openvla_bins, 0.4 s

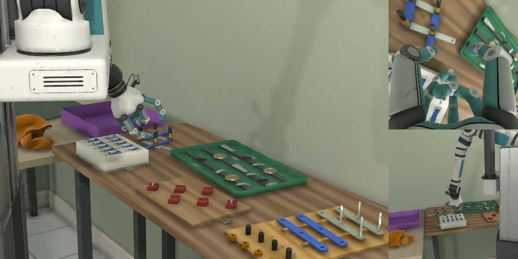R -140 2 1887, 48 73 49, 26 41 -87, 49, tips 0 -60 147, 56 -18 146, -12 -17 93, -10 14 148, -17 -6 148. Camera 634, 1 -96 -29

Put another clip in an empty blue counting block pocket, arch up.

69 127 155 131 119 131 78 128 128 128 128 128 128 128 128 128 128 128 128 128 128 128
